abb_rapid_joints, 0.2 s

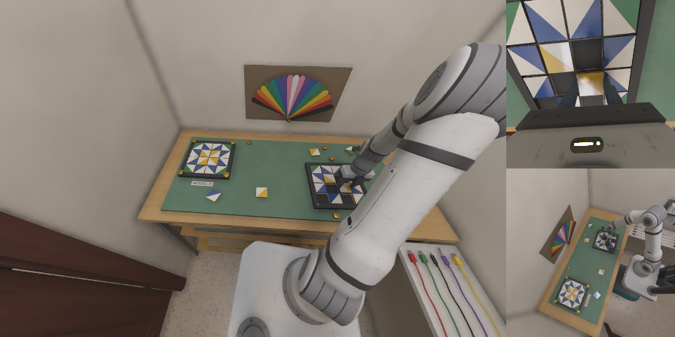R joints 23 25 123 0 32 -31, 457 -172 45, 0 0 -100, 13 -99 0, 47. Torso joints 467. Base. Camera -2 162 672, 61 10 -78, 16 -99 0
MoveAbsJ [23.4,25.3,123.0,-0.1,31.5,-30.9], vmax, fine, tool0;
g_MoveTo 46.8;
Set_torso [467.2];
Set_base [0.0,0.0,0.0];

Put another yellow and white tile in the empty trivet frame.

MoveAbsJ [23.4,25.6,123.0,-0.1,31.3,-30.9], vmax, fine, tool0;
g_MoveTo 57.8;
